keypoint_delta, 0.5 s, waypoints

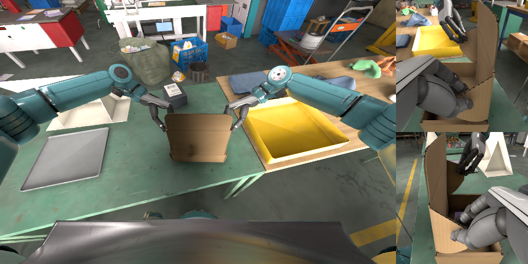R 124 395 297, -20 76 -61, -94 4 35, 0, tips 15 40 124, 22 51 125, 4 53 125. L -119 395 301, 18 76 -62, -95 -3 -32, 0, tips 15 -40 124, 21 -51 125, 3 -52 125. Base. Head 0 54. Camera 1377, 0 81 58, 100 0 0

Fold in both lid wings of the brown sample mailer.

R460503507548505505545503491t505537478i497473484m500489493 L541501505452505507454503493t505464479i497525485m501510494 E499500
